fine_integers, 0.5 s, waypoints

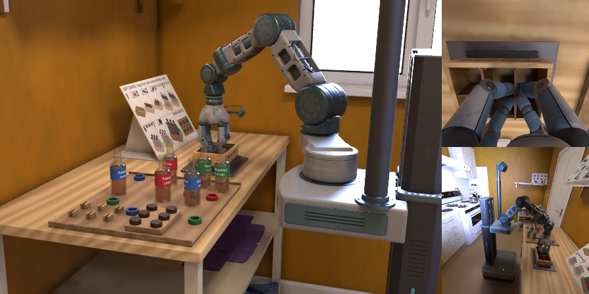R 488 -340 868, -1 0 -100, 69 73 -1, 6, tips 0 -13 157, 13 0 157, 0 13 157, -13 0 157. Base. Camera -69 1365 1331, 29 -93 -25, -95 -30 1
48828,-33959,86780,-11610,-29107,48,641,0,-1256,15727,1287,0,15741,0,1285,15704,-1316,0,15667,0,0,0

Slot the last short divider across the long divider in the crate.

48906,-34010,85831,-11547,-29102,86,0,0,-340,15219,-155,-100,14922,300,-131,14933,-96,0,15051,-4,0,4
